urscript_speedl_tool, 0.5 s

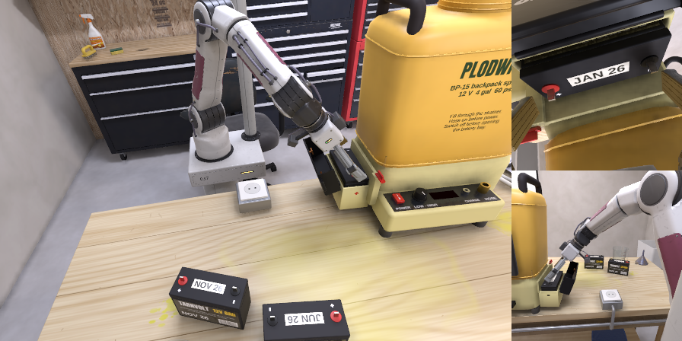R 240 489 648, 63 77 11, -8 -8 99, 144. Camera 635, -4 62 79, 100 7 0

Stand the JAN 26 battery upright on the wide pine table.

speedl(in_tool([0.007, 0.000, 0.010, 0.00, 0.00, 0.00]), a=5)
rq_move(34)
